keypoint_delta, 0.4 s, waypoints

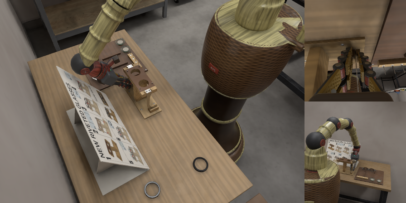R -106 824 724, 55 76 34, -49 -4 87, 13. Base. Camera 858, 1 80 60, 100 -1 0

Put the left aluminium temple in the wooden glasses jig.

R499495499493505497493505497 B500500500
